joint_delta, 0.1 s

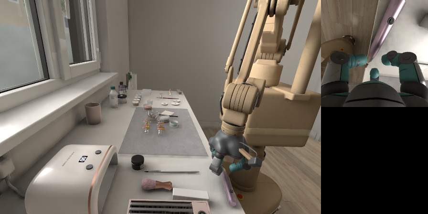R joints -54 64 147 -2 89 71, 395 491 35, 4 -1 -100, 96 -29 4, 35, tips 0 -28 110, 24 14 109, -25 14 109. Torso joints 129. Camera 601 907 369, -2 -94 -34, -100 0 4

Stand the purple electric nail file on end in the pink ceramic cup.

R500528514500500500501t500500500i500500500m500500500
